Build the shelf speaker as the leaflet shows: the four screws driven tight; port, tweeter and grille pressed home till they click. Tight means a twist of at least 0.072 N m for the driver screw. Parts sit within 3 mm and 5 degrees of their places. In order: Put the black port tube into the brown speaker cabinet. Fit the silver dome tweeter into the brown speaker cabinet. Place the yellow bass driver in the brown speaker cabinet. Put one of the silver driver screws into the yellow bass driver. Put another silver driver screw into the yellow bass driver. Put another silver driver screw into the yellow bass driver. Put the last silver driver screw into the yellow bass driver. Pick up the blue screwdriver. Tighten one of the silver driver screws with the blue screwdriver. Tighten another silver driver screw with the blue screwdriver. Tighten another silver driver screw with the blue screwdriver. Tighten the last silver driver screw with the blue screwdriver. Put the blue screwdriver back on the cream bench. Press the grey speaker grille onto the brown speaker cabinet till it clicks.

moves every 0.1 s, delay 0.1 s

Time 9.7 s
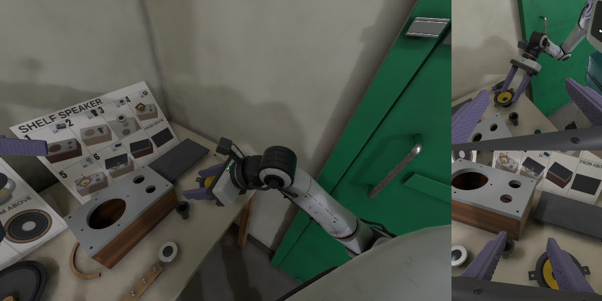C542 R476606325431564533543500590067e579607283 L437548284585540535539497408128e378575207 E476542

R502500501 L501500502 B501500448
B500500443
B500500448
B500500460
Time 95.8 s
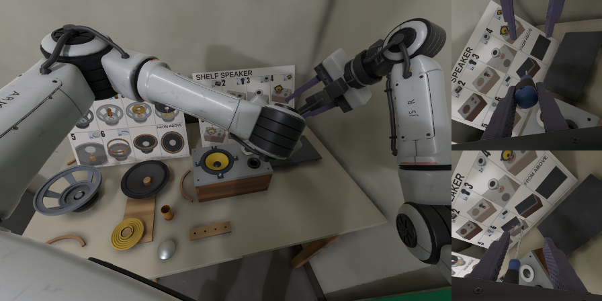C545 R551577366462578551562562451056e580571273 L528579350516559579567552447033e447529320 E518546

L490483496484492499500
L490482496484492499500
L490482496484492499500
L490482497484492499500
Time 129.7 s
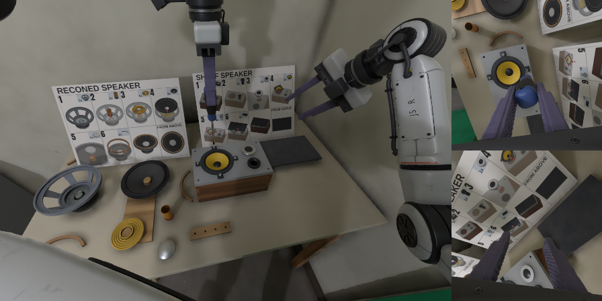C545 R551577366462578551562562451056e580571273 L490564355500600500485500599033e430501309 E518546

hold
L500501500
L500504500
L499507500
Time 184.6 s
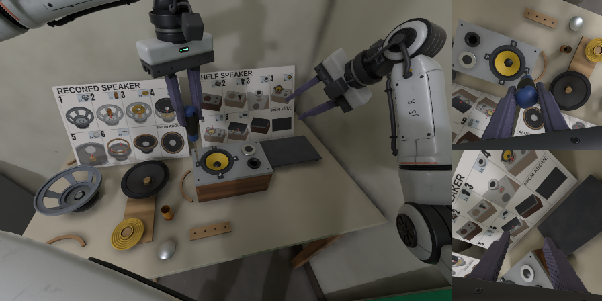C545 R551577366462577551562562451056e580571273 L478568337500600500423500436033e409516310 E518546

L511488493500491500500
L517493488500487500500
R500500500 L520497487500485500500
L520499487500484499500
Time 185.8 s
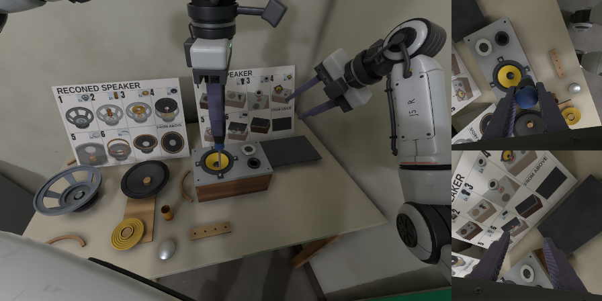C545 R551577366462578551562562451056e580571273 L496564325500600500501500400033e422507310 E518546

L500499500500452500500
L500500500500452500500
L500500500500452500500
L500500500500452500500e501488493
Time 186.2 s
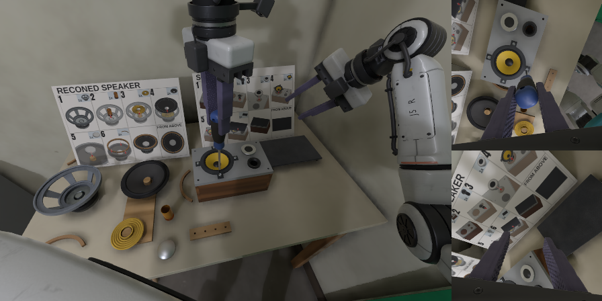C545 R551577366462578551562562451056e580571273 L496564326500600500568500427033e422502308 E518546

L500499500501452500500
L500499500501452500500
L499500500500452500500
L500500500500452500500
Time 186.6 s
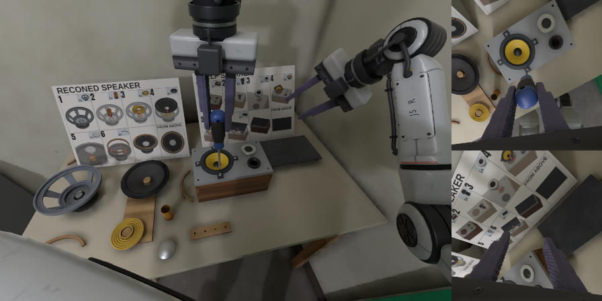C545 R551577366462577551562562451056e580571273 L495564326500600501600500491033e423498305 E518546

L500500500500452500500e504487492
L500499499500452500500
L500499500500452500500
L500500500500452500500
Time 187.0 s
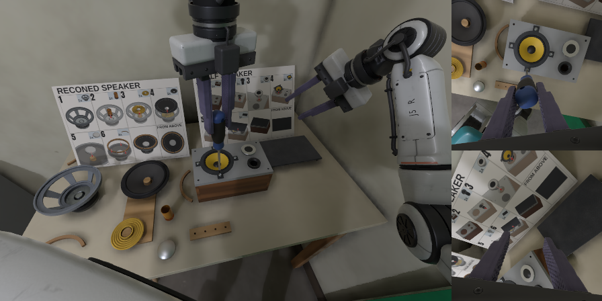C545 R551577366462577551562562451056e580571273 L495564325500600500580500561033e424493302 E518546

L500500500500452500500e505487490
L500500500500455500500
L500499500500472500500
hold
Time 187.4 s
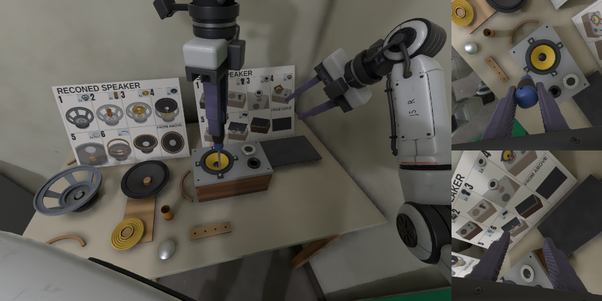C545 R551577366462577551562562451056e580571273 L495564326500600500524500597033e426488298 E518546

L500500500500499500500
hold
hold
L500503500500500500500
L500506500
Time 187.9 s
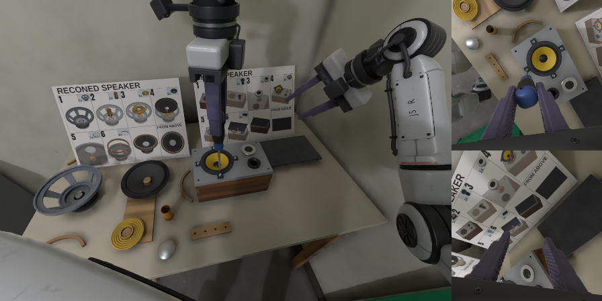C545 R551577366462578551562562451056e580571273 L495564325500600500521500598033e426487298 E518546

L500507500
L500505500
L500503500
L500503500500503500500
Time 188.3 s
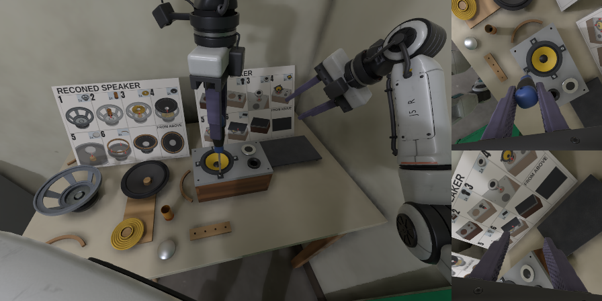C545 R551577366462578551562562451056e580571273 L496567326500600500521500598033e426488298 E518546

L500503500500521500500
L500503500500541500500
L500503500499549500500
L500503500499550500500
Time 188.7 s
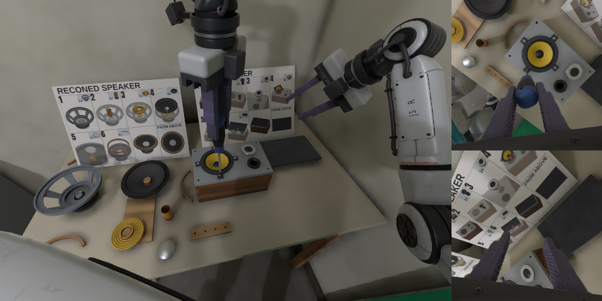C545 R551577366462577551562562451056e580571273 L496567326499600501558500581033e425490301 E518546

L499503500499551500500e496512508
L499503500500551500500
L500503500500551500500
L500503501499551500500
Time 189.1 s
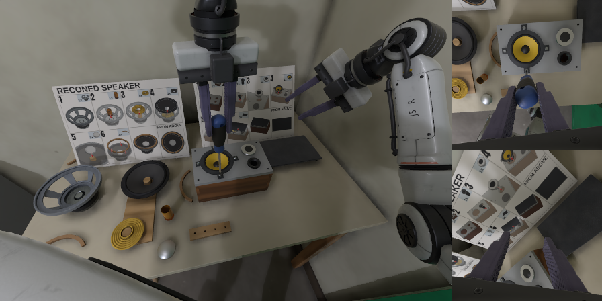C545 R551577366462577551562562451056e580571273 L496567325500600501598500519033e424495304 E518546

L500502501499551500500
L499502500500551500500e497510505
L499502500500551500500
L500502500500551500500
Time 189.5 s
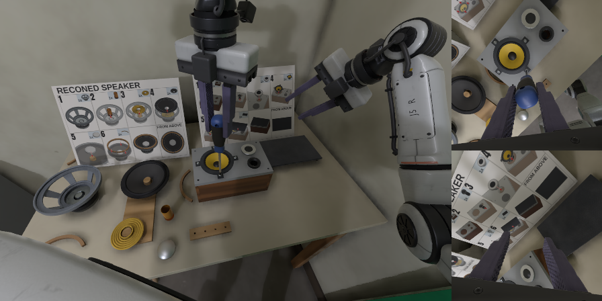C545 R551577366462577551562562451056e580571273 L496567326500600501583500444033e423500307 E518546

L500502500500551500500
L500502500500551500500e499509505
L500502500500551500500
L500502501500551500500
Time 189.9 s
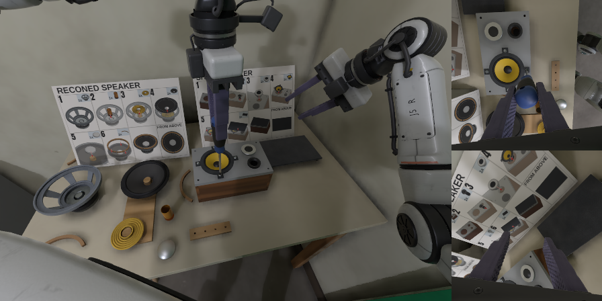C545 R551577366462577551562562451056e580571273 L496567325500600501521500402033e422505310 E518546

L500502501499550500500
L500502501500550500500e500509504
L500502500500551500500
L500502500500551500500
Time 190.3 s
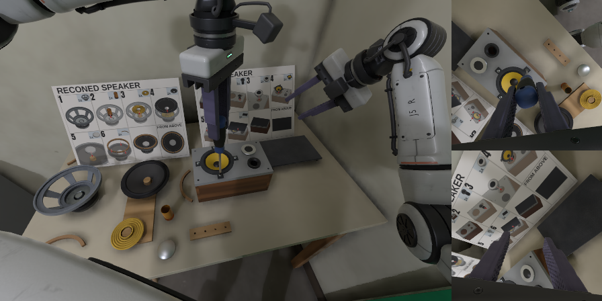C545 R551577366462577551562562451056e580571273 L496567325500600500447500415033e422509312 E518546

L500502500500551500500e500507503
L500502501500551500500
L500502501500551500500
L500502501500551500500
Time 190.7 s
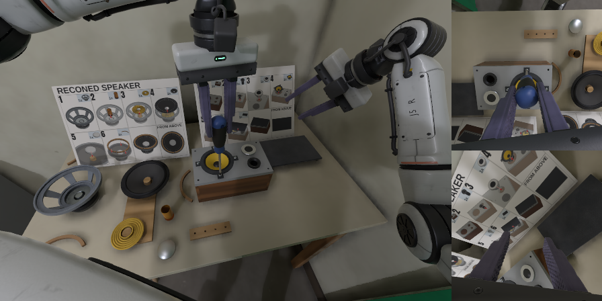C545 R551577366462577551562562451056e580571273 L496567326500600500403500476033e422513313 E518546

L500502500500551500500
L500502500500551500500e501506502
L500502500500551500500
L500502500500547500500
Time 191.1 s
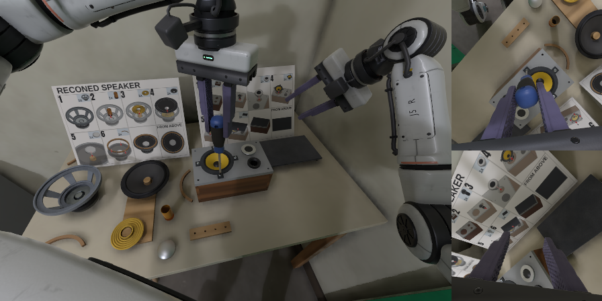C545 R551577366462577551562562451056e580571273 L496567325500600500414500551033e423516315 E518546

L500502500500529500500
L500502500500510500500
L500502500500502500500
hold
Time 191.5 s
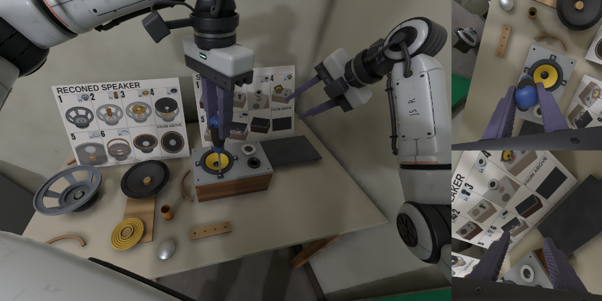C545 R551577366462577551562562451056e580570273 L496567325500600500437500578033e423518315 E518546

hold
L500500501
L500498501500496500500
L500497500500478500500
L500498500500458500500e499491497
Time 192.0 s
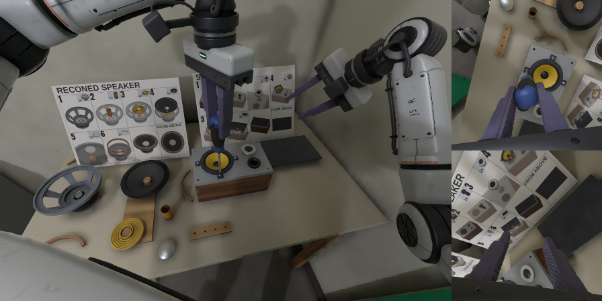C545 R551577366462578551562562451056e580570273 L496567325500600500435500576033e423518315 E518546

L500499500500449500500
L500499500500448500500
L501500500500448500500
L500500500500448500500e498490496
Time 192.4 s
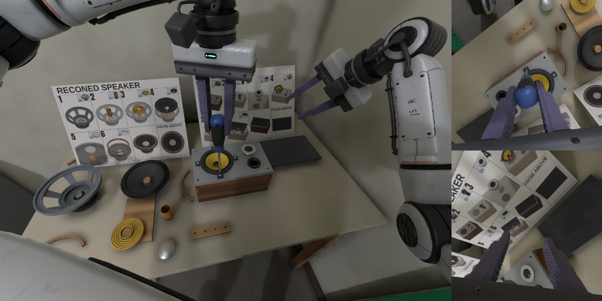C545 R551577366462577551562562451056e580570273 L496566326500600500401500516033e423515314 E518546

L500500500500448500500
L500499500500448499500
L500500500500448499500
L500500500500448500500e499489495
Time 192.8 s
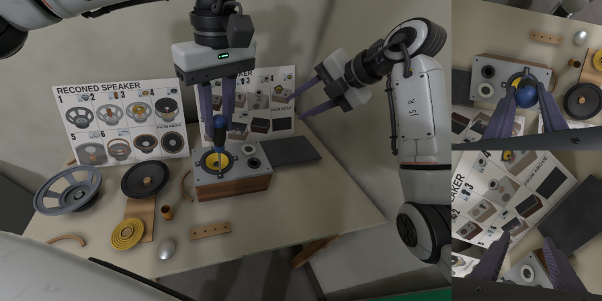C545 R551577366462577551562562451056e580571273 L496567326500600499420500440033e422511313 E518546

L500500499500448500500
L501499500501447500500
L500500500500447500500
L500500500500448500500e500489494
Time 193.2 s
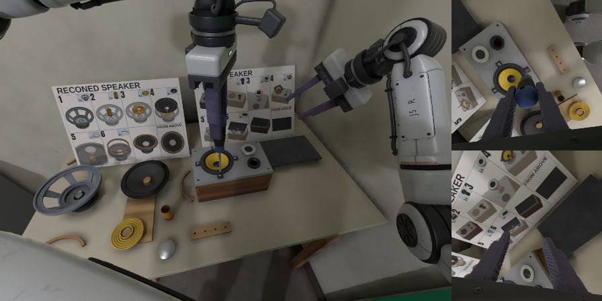C545 R551577366462577551562562451056e580571273 L496567326500600500487500401033e422507311 E518546

L499499500500448500500
L500499500500448500500
L500500500500448500500e502488494
L500500500500448500500
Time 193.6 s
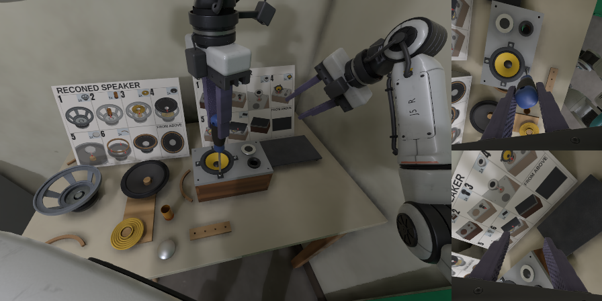C545 R551577366462578551562562451056e580570273 L496566325500600500562500422033e422503309 E518546

L500499500501448500500
L500500500500447500500
L500500500500447500500e503487492
L500499500500448500500
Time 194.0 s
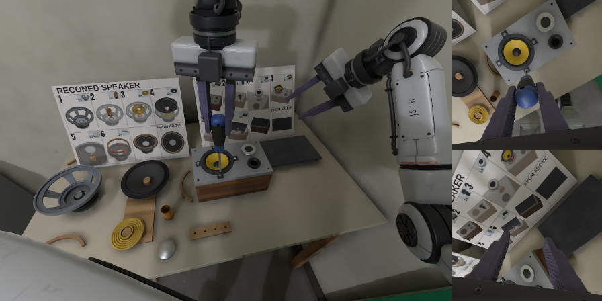C545 R551577366462577551562562451056e580571273 L496567325500600500600500491033e423498306 E518546

L500499500500448500500
L500500500500451500500
L500502500500470500500
L500504500500494500500
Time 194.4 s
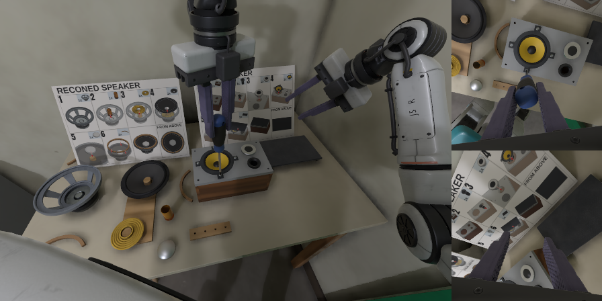C545 R551577366462578551562562451056e580571273 L496567326500600500577500564033e424493302 E518546

L500503500500520500500e500503503
L500502500500541500500
L500502500500550500500
L500502500500552500500
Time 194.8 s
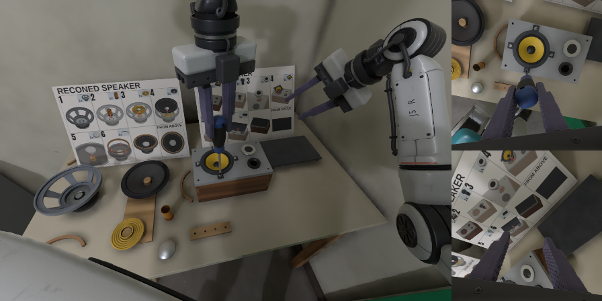C545 R551577366462577551562562451056e580571273 L496567326500600501590500545033e424494303 E518546

L499502500500552500500
L499502500499552500500e497511506
L499502501499552500500
L500502500500552500500
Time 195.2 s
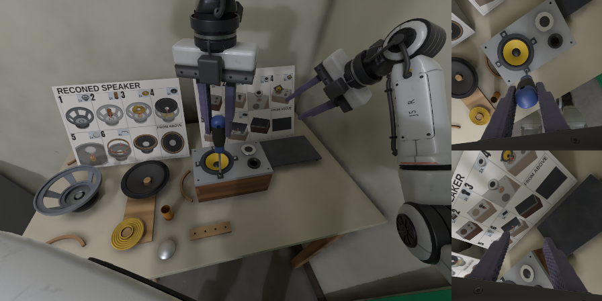C545 R551577366462577551562562451056e580571273 L496567325500600501595500469033e423499307 E518546

L500502500500553500500
L500502500500553500500
L499502500500552500500e498510505
L499502501500552500500
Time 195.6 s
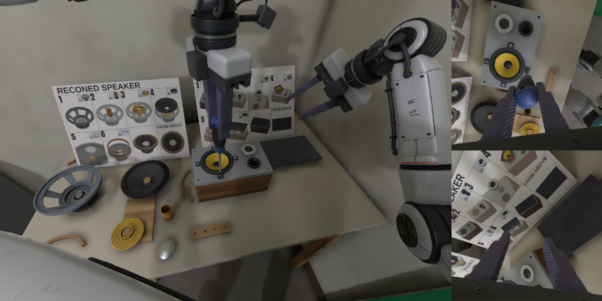C545 R551577366462577551562562451056e580571273 L496567325500600501545500411033e422504309 E518546

L500502501500552500500
L500502501500552500500e500509504
L500502500500552500500
L500502500500552500500
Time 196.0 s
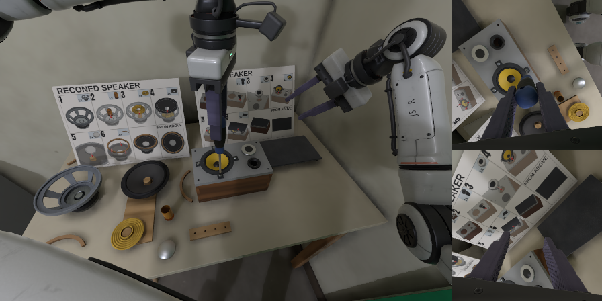C545 R551577366462577551562562451056e580571273 L496567325500600500469500405033e422508311 E518546

L500502501500552500500
L500502501500552500500e500509504
L499502501500552500500
L500502500500552500500
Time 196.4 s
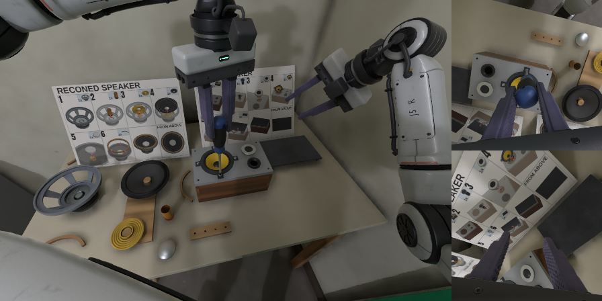C545 R551577366462577551562562451056e580571273 L496567325500600500411500454033e423512313 E518546

L500502500500552500500e501508503
L500502501500552500500
L500502501500552500500
L500502500500552500500
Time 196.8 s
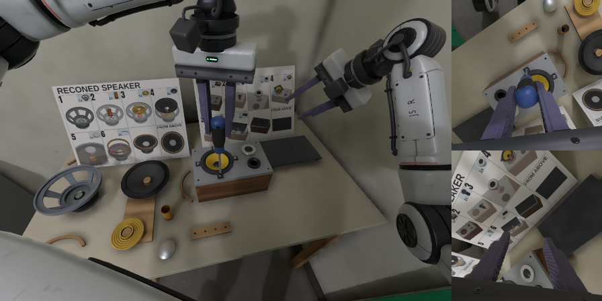C545 R551577366462577551562562451056e580571273 L496567325500600500405500530033e423516315 E518546

L500502500500552500500e500507502
L500502500500549500500
L500502500500531500500
hold
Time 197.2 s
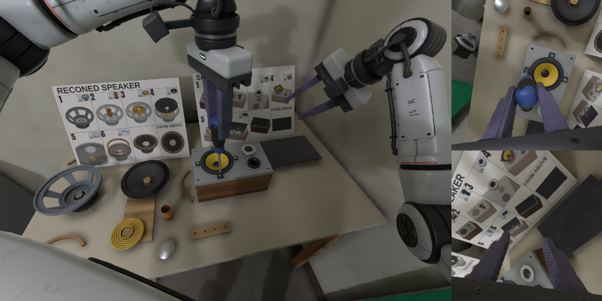C545 R551577366462577551562562451056e580571273 L496567325500600500451500587033e424519316 E518546

hold
hold
L499500501
L499498501499498500500
L500497501500479500500
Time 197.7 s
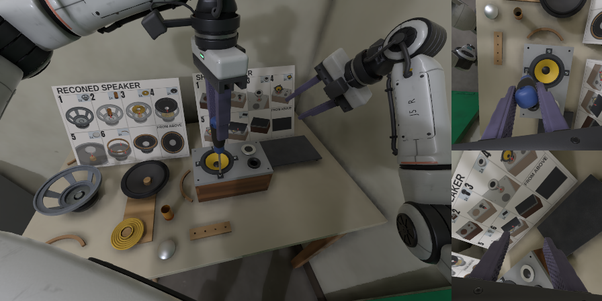C545 R551577366462577551562562451056e580571273 L496567325500600500460500591033e424519316 E518546

L500498500500458500500e498492497
L500499499500449500500
L500500500500448500500
L500500500500448500500
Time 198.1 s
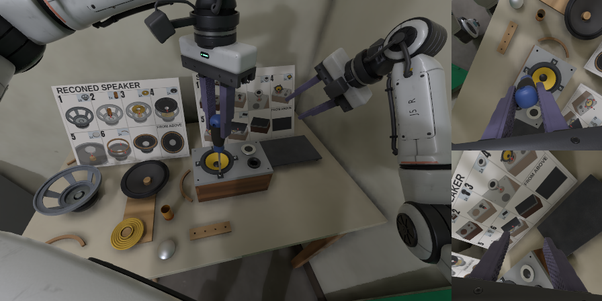C545 R551577366462577551562562451056e580571273 L496566325500600500419500559033e423516315 E518546

L500500500500448499500e497490496
L500499500500448499500
L500500500500448500500
L500500500500447500500
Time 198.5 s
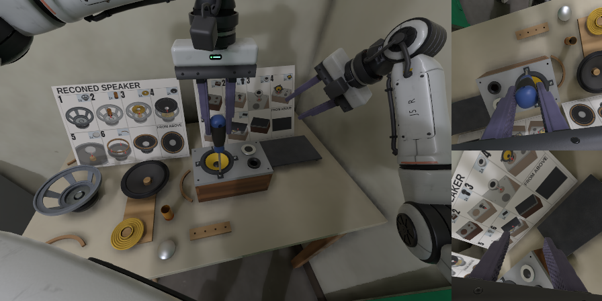C545 R551577366462577551562562451056e580571273 L496567326500600500401500483033e422513313 E518546

L500500500500447500500e499491496
L500499500500448500500
L500499500500448500500
L500500500500448500500e499489495
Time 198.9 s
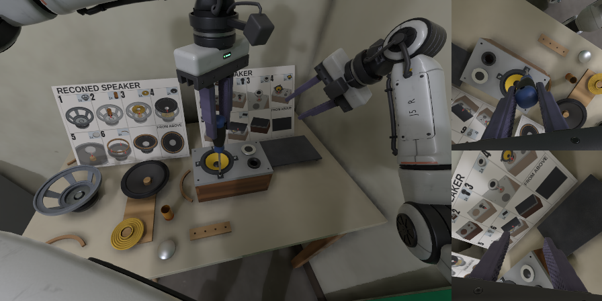C545 R551577366462577551562562451056e580571273 L496567326500600500444500417033e422510312 E518546

L500500500500448500500
L500499499501448500500
L500500500501448500500e500489494
L500500500500447500500
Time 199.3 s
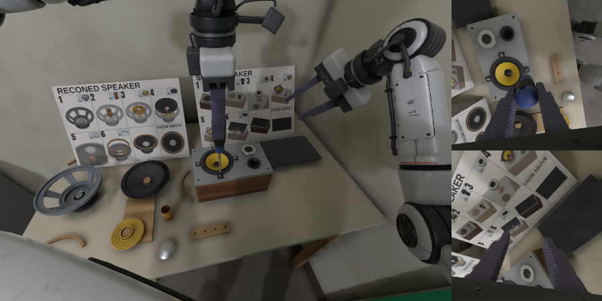C545 R551577366462578551562562451056e580571273 L496567325500600500520500402033e422505310 E518546

L500500500500447500500
L500500500500448500500e501488493
L500499500500448500500
L500499500501448500500
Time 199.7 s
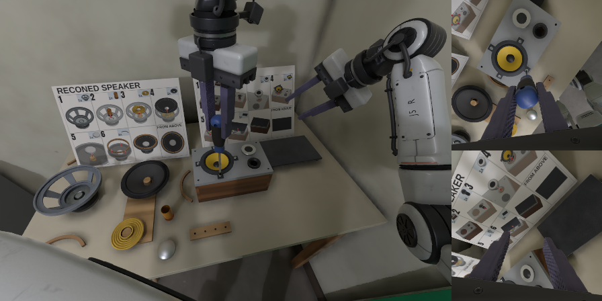C545 R551577366462578551562562451056e580571273 L496567325500600500585500447033e422500307 E518546

L500500500501448500500
L500500500500448500500e503487492
L500500500499451500500
L500501500500470500500
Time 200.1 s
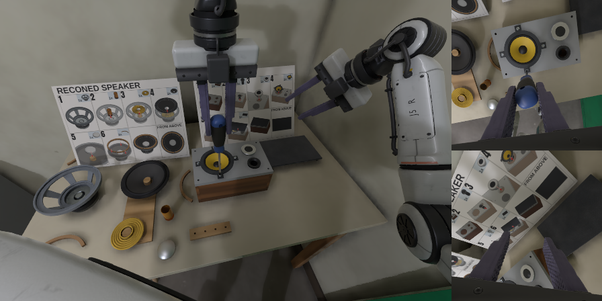C545 R551577366462578551562562451056e580571273 L496567325500600500597500523033e424495304 E518546

L500503500500494500500
L500503500500521500500
L500502500500542500500
L500502500500551500500
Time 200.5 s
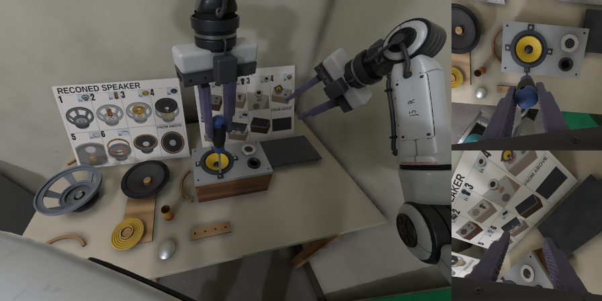C545 R551577366462577551562562451056e580571273 L496568326500600500593500536033e424495304 E518546

L500502500500553500500e497511506
L499502500500554500500
L499502500500554500500
L500502501499553500500
